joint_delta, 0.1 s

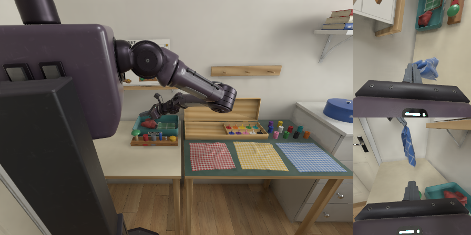R joints -6 61 -22 102 -29 26 29, 460 -185 1034, 43 84 -34, 90 -43 7, 0. L joints 32 36 -11 99 -78 -29 -4, 601 183 1164, 55 -45 -70, -74 13 -66, 1. Torso joints 905. Base. Camera -431 -200 1482, 86 -19 -48, -23 -97 -2

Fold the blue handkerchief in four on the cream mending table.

R501500500499500500500500 L470581457571573601520499 B500500500
